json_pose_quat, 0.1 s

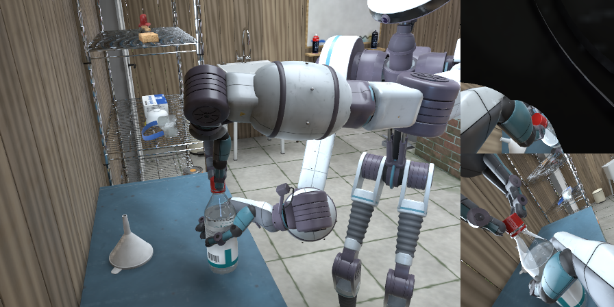R 759 -286 107, 75 -53 -40, -58 -81 -1, 32, tips 22 33 151, 30 88 153, 6 85 154. L 731 -267 251, 0 0 -100, 78 63 0, 24, tips 21 -36 152, 34 -80 153, 9 -82 153. Camera 1364 170 638, -78 -49 -39, -52 85 -4
{"right": {"position": [0.759, -0.286, 0.107], "rotation": [0.165, 0.796, -0.259, 0.522], "gripper": 0.032, "thumb": [0.022, 0.033, 0.151], "index": [0.030, 0.088, 0.153], "middle": [0.006, 0.085, 0.154]}, "left": {"position": [0.731, -0.267, 0.251], "rotation": [0.001, 0.431, 0.902, 0.000], "gripper": 0.024, "thumb": [0.021, -0.036, 0.152], "index": [0.034, -0.080, 0.153], "middle": [0.009, -0.082, 0.153]}}

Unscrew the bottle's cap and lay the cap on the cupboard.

{"right": {"position": [0.760, -0.286, 0.106], "rotation": [0.168, 0.797, -0.259, 0.520], "gripper": 0.018, "thumb": [0.023, 0.057, 0.145], "index": [0.030, 0.080, 0.152], "middle": [0.007, 0.069, 0.147]}, "left": {"position": [0.731, -0.267, 0.252], "rotation": [0.001, 0.302, 0.953, 0.000], "gripper": 0.010, "thumb": [0.024, -0.065, 0.142], "index": [0.032, -0.069, 0.150], "middle": [0.009, -0.069, 0.148]}}
